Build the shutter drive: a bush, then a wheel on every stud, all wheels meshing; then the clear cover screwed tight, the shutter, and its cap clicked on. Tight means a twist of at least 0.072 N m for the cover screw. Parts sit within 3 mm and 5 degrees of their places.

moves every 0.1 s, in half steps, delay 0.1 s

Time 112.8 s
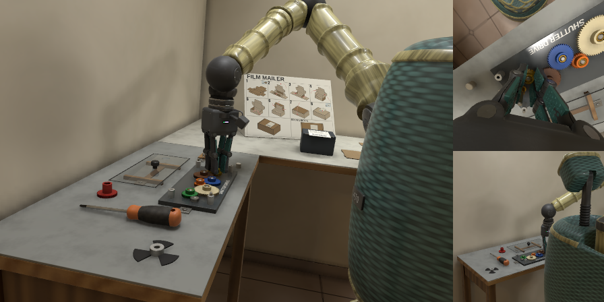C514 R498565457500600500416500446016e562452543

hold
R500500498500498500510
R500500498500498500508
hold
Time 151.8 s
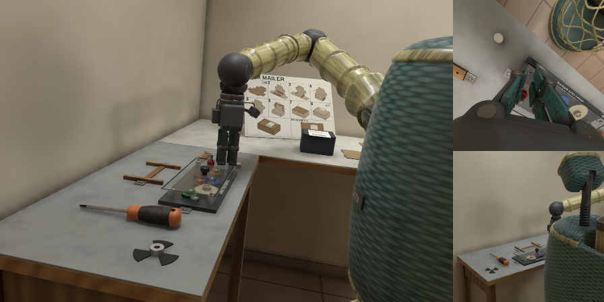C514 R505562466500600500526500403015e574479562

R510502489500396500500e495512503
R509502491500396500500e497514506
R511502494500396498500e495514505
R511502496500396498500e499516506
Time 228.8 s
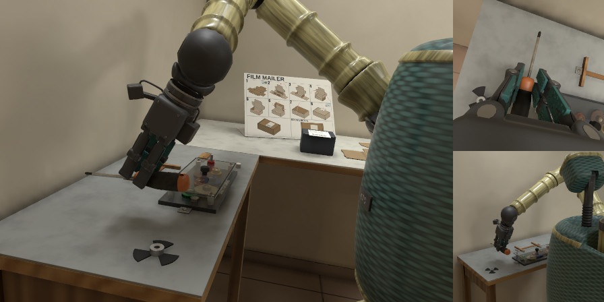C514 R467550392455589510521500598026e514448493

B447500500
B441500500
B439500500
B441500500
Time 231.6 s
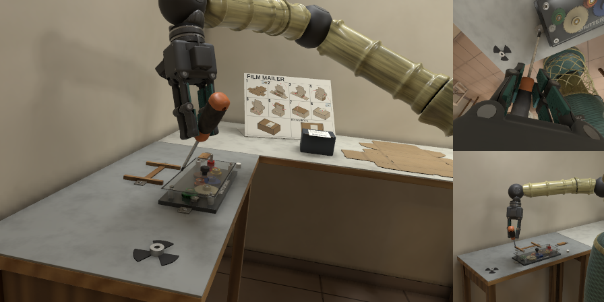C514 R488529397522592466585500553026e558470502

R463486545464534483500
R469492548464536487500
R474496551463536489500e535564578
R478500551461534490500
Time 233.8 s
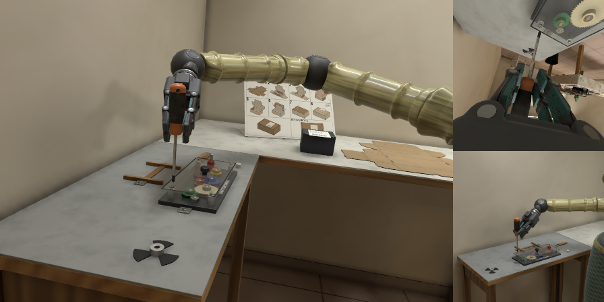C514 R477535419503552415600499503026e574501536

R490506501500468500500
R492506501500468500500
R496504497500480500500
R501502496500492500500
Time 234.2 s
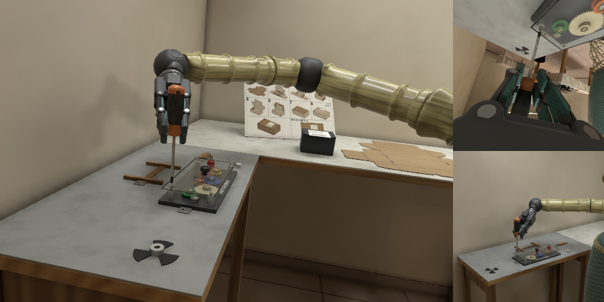C514 R475536420520552417597500524026e566504529

R503504496
R501504496
R501504496
R501504496
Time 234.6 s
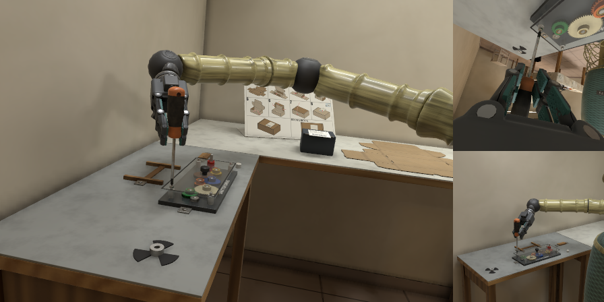C514 R475537419523552418596500527026e565504528

R501504496
R501506494
R500500498
hold
hold
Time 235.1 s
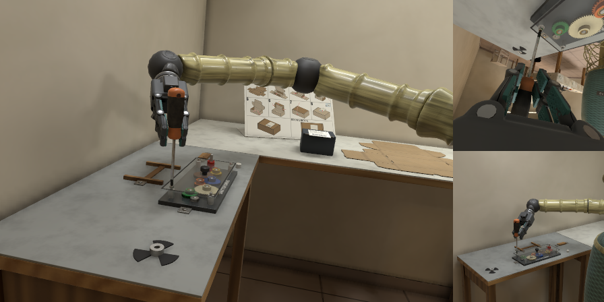C514 R475537419523552418596499527026e565504528

hold
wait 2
R500500498500502500500
R502502500500508500500
R504504501500516500500
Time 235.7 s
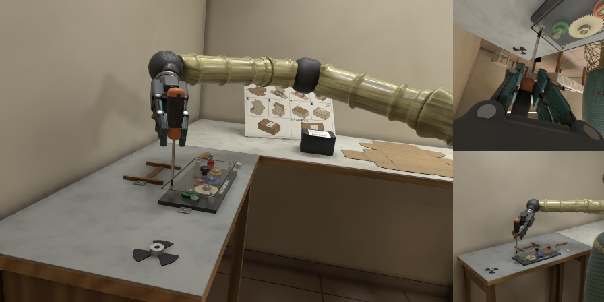C514 R475537419522552418597499526026e565504528

R504506501500526500500
R504506501500532500500
R506506499502534498500
R506504499500534498500
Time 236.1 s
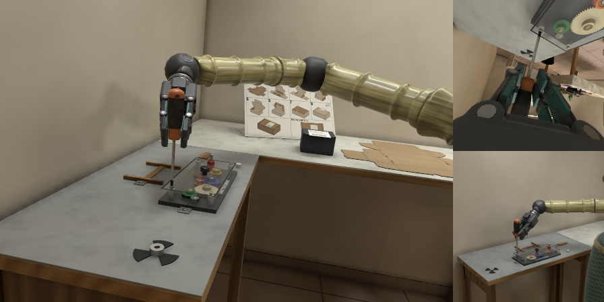C514 R476538419507552415600500508027e572503534

R506504499500536498500
R506506499500536498500
R507506497502534498500
R505508497503536496500
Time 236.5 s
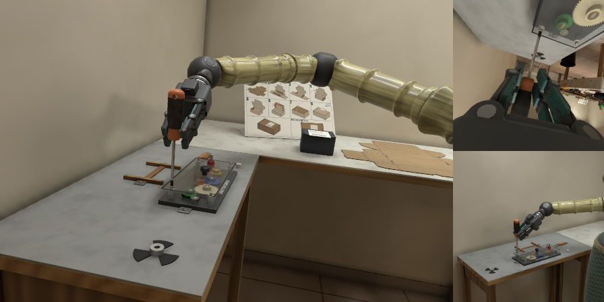C514 R477538419481551416598501479026e581498540

R505508497501536496500
R506508499501536496500
R504510499501536496500
R504508499503534494500
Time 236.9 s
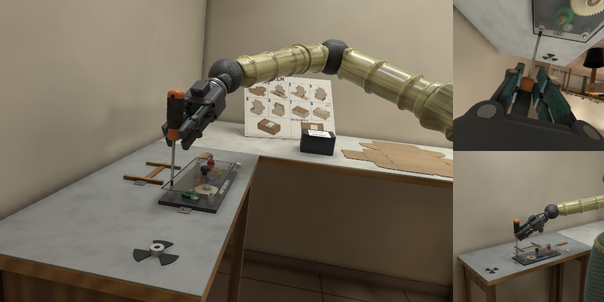C514 R478538419460550424589501454026e588487542

R502508498503520494500
R502508500503508494500
hold
hold
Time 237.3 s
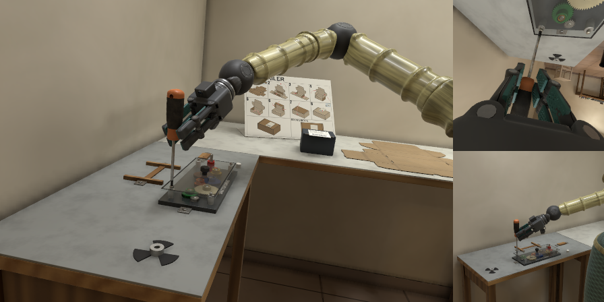C514 R478538418451550429583501444026e591475538

R497506495505486495500e485526504
R493500495505474495500e476554509
R494496497501480496500e483544508
R500492498
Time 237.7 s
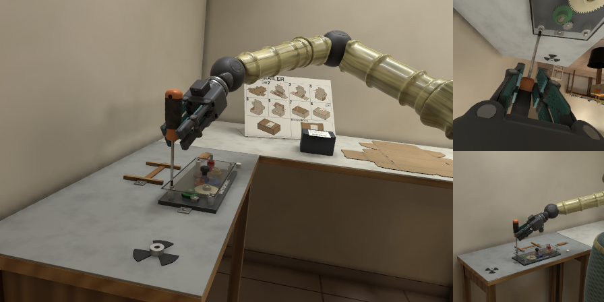C514 R477537418461553424589499454026e588481539

R501488496500498502500
R500488498
hold
hold
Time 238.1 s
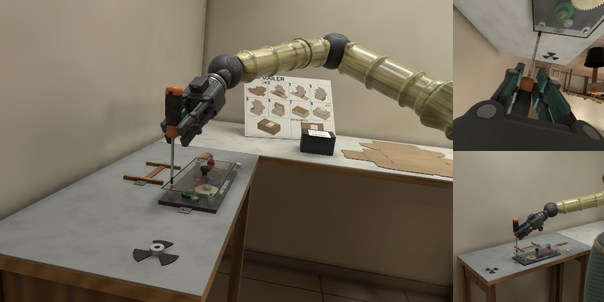C514 R477536418462552424589500455026e588483540

hold
R500480498
R504464503
R513454520500496500500
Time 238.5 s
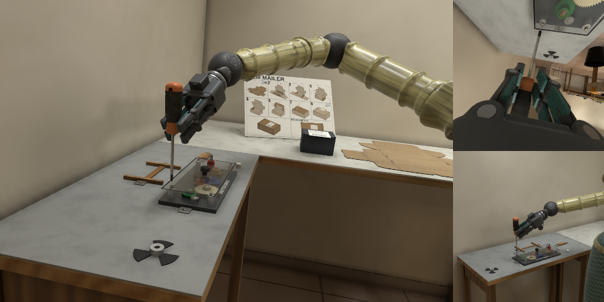C514 R477533418462552423589499455026e588482540

R525458538500490500500
R535474562500486500500
R546490575498484500500
R549498580498482500500
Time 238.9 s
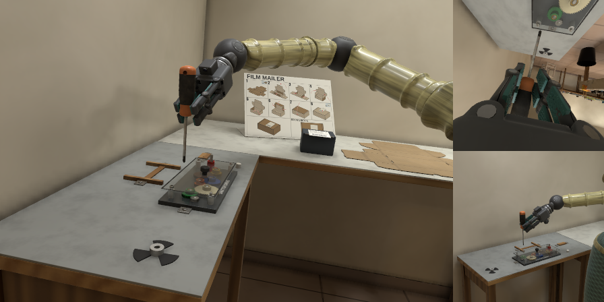C514 R483526429468552421592500462026e596484545

R549500580498482500500
R551502582500482500500
R551500582500482500500
R549500582498482500500
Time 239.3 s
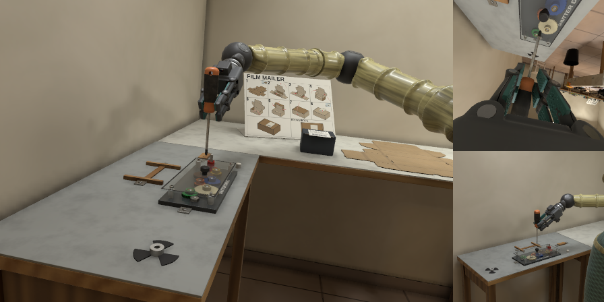C514 R494526447478551417597500474026e609494555

R547502580498482500500
R547502580500484500500
R546506573500488500500
R535522554
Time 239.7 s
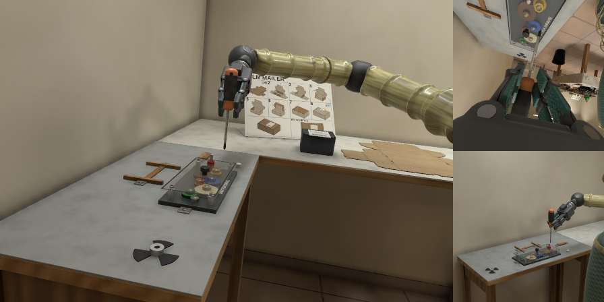C514 R505526464487550415599500485026e621501561

R521540533
R510544516
R503534505
R502518498
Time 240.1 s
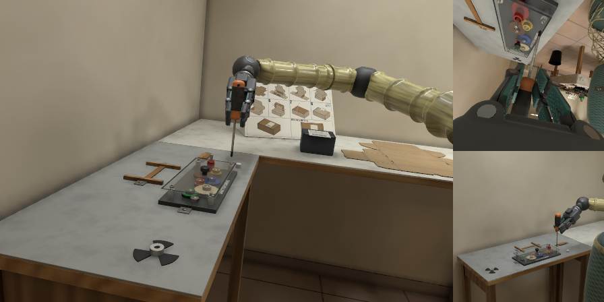C514 R509533471488550414599500487026e627506564

hold
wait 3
R500498500
hold
R498498500
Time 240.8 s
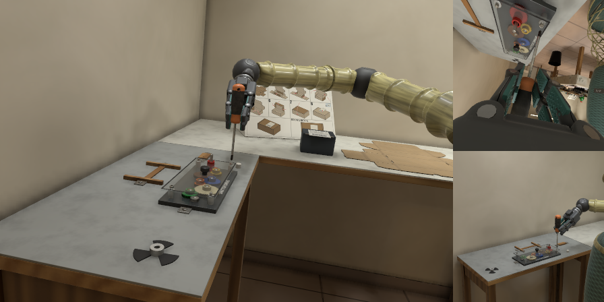C514 R509535471489551415599500487026e628506564

hold
hold
hold
R502500500500498500500
R501504504500494500500
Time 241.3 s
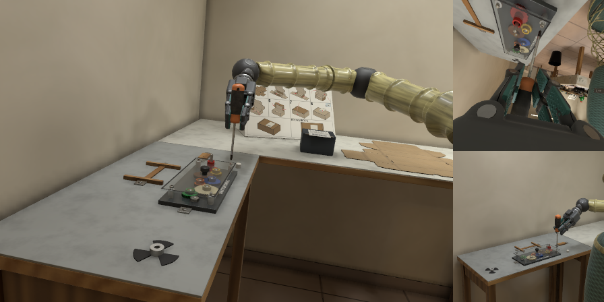C514 R509535471489551414599500487026e627506564

R499506504498492500500
R498506500
R500504498
R501504496
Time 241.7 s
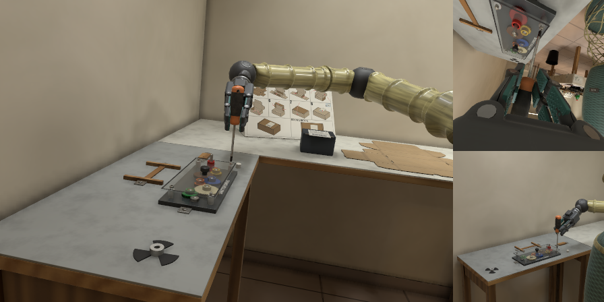C514 R508537472492550414600500491026e626506563

R501504494
R501504494
R500498498
hold
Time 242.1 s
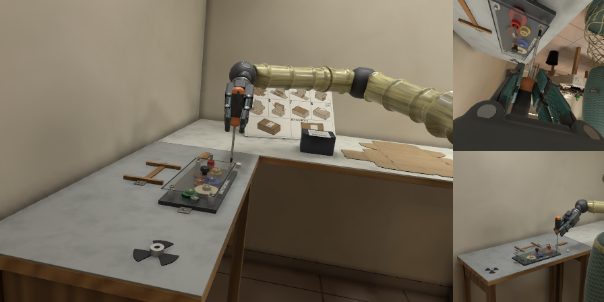C514 R509537471492550414600500491026e626506563

hold
hold
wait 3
R502502500500506500500
R502504500502514500500
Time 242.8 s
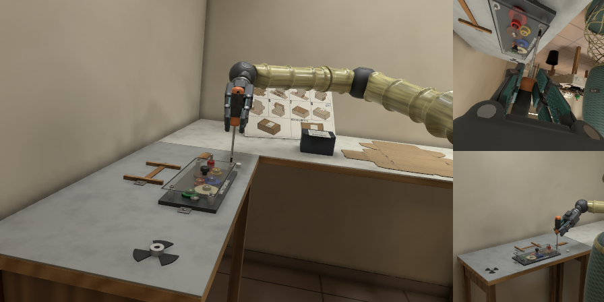C514 R509537471492550414600500491026e626506563

R504506501502522498500
R504506499500530498500
R505506497500534500500
R505506497500534498500
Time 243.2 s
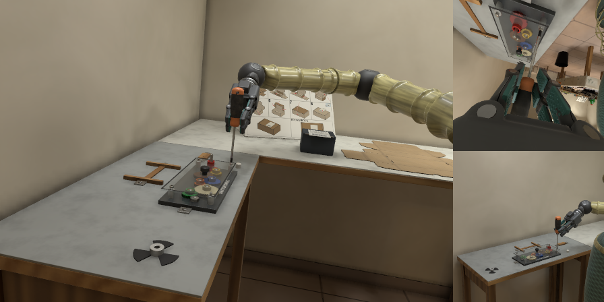C514 R509538472478550416597500475026e633509565

R505506497500534498500
R505506497500534498500
R505506497500536498500
R505508497501536496500
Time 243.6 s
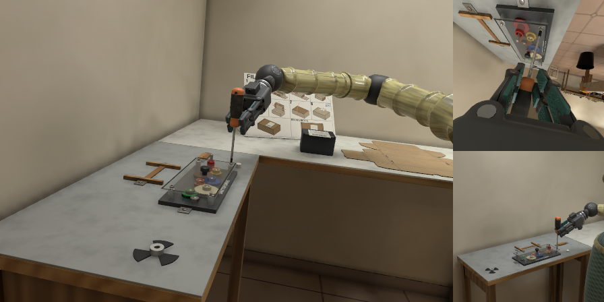C514 R510538471457550425587501451026e643512567

R503508496501536496500
R503508496499536496500
R503508496499536496500
R503508496499536496500
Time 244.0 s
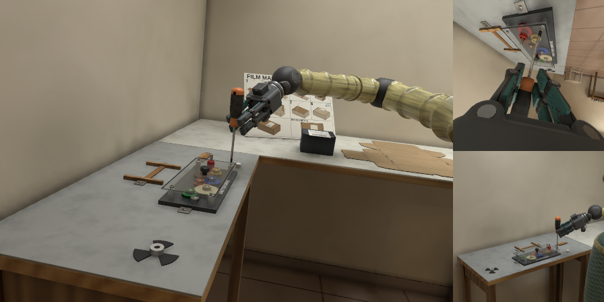C514 R511538470438550439571501429026e649514568

R503508496499526496500
R500508498499512496500
hold
hold
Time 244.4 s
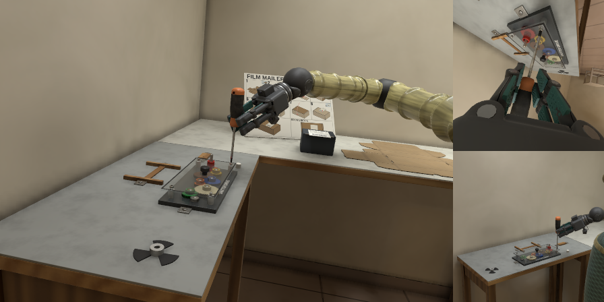C514 R512538470429549450558501419026e651515568

R500500498500500500500
hold
hold
hold
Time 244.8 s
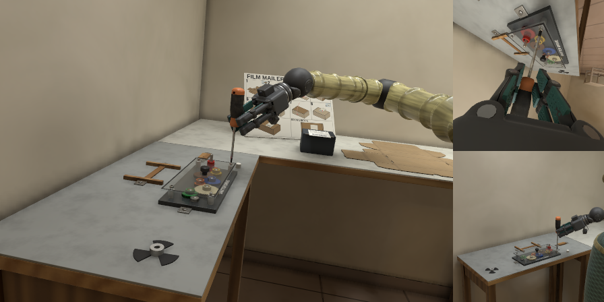C514 R512538470429549450558501418026e651515568

hold
R496500501500486498500
R493500503499472496500
R496496501498478498500
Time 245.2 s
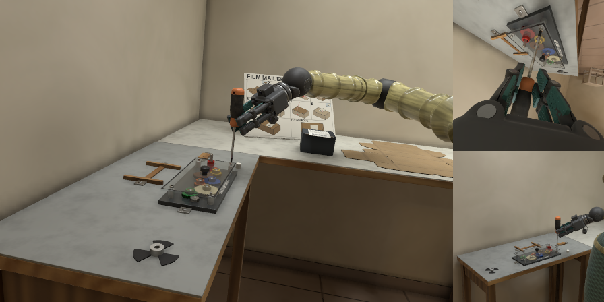C514 R511538470431550447561501421026e650514568

R498492500500492500500
R500488498
R500488498
R500492498
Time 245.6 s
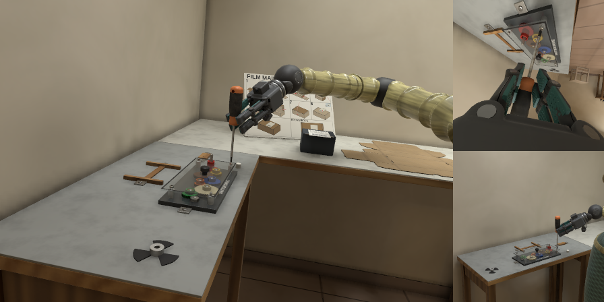C514 R511537471437550440569499427026e649513568

hold
hold
hold
R498480498
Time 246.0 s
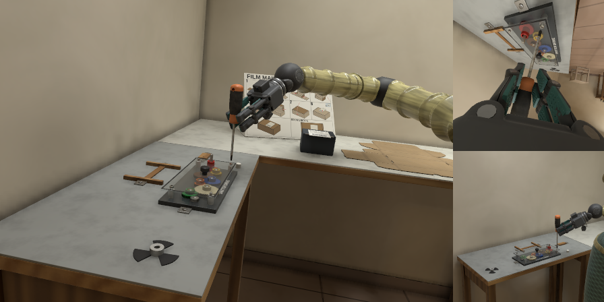C514 R511535470437550441569500427026e649513568

R493462493502498498500
R473454474507490495500
R452460455509480491500
R438478440516470486500
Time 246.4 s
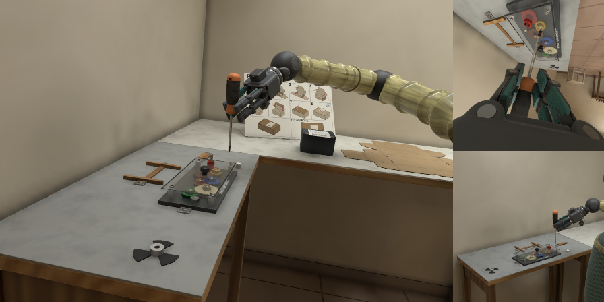C514 R507528467442554439572500431026e644507567

R435492434520462485500
R437498430524458485500e361428441
R442500425526456486500e360436431
R448504424528456488500e364440420
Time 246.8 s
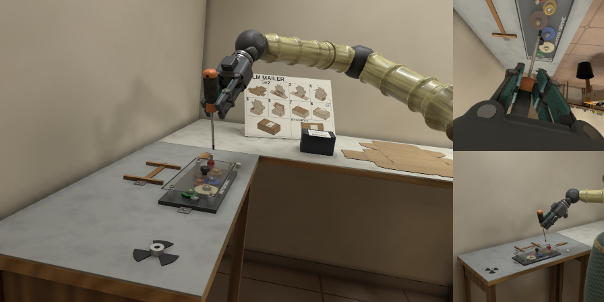C514 R493526452468569435589500455026e616489556

R453504422530456490500e371446413
R459506423531456494500e380452406
R465510424533456497500e391456401
R470512427533454499500
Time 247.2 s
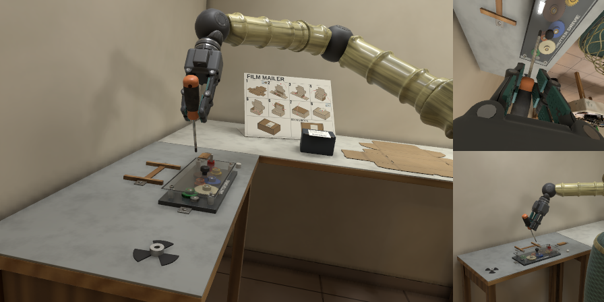C514 R483528436494584447599500488026e588477537

R474512428532454501500
R478514430532456505500
R483516435531456509500
R488516442531454511500e446478415
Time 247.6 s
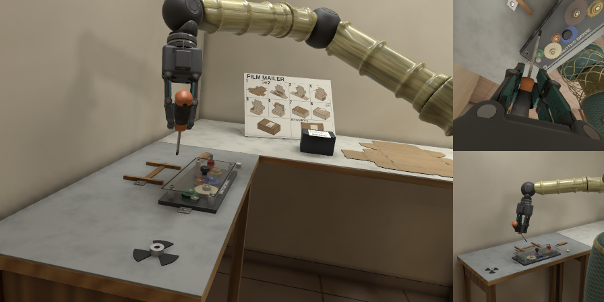C514 R477531420508595469597500523026e568469515

R490518444531454513500
R491522450528454514500
R494522455526456516500
R496522461525454520500
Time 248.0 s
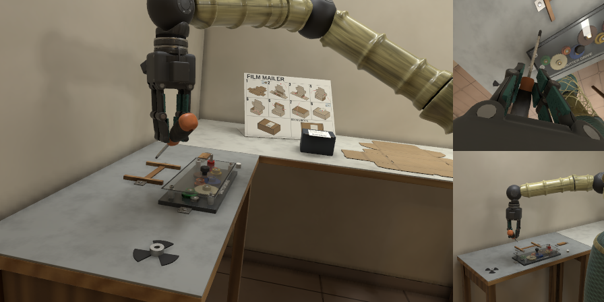C514 R475535409506599491586500552026e558464497

R493524467525454522500e488486458
R492524473521454523500
R491526478519454525500
R488526484516454527500
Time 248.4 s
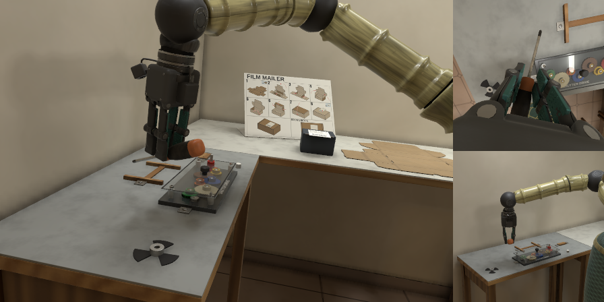C514 R474541402490599509562499578026e555460487

R484526486514454528500e502498502
R472528484510458528500
R459528476506462525500
R458534472506474517500
